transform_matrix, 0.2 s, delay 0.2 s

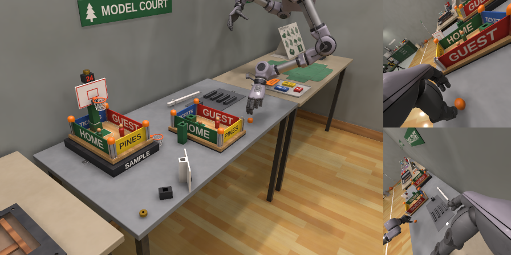R 348 -213 410, -57 67 -48, 82 38 -43, 96, tips 15 -12 123, 26 105 124, 5 106 125, -16 106 122, -40 102 103. L 144 401 74, 1 0 -100, -13 -99 0, 45, tips 15 -17 124, 23 -77 125, 5 -77 125, -11 -40 66, -27 -37 59. Base. Camera 20 1845 753, 26 -83 -49, -95 -31 1
right matrix: 0.101 0.818 -0.566 0.348 0.637 0.383 0.668 -0.213 0.764 -0.428 -0.483 0.410; gripper: 0.096; thumb: 0.015 -0.012 0.123; index: 0.026 0.105 0.124; middle: 0.005 0.106 0.125; ring: -0.016 0.106 0.122; little: -0.040 0.102 0.103
left matrix: 0.992 -0.125 0.007 0.144 -0.125 -0.992 0.000 0.401 0.007 -0.001 -1.000 0.074; gripper: 0.045; thumb: 0.015 -0.017 0.124; index: 0.023 -0.077 0.125; middle: 0.005 -0.077 0.125; ring: -0.011 -0.040 0.066; little: -0.027 -0.037 0.059
base: 0.000 0.000 0.000

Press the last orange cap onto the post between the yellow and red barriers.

right matrix: 0.101 0.819 -0.565 0.349 0.637 0.383 0.669 -0.213 0.764 -0.427 -0.483 0.410
left matrix: 0.992 -0.124 0.006 0.144 -0.124 -0.992 -0.002 0.401 0.006 0.001 -1.000 0.061; ring: -0.011 -0.040 0.065; little: -0.027 -0.038 0.059
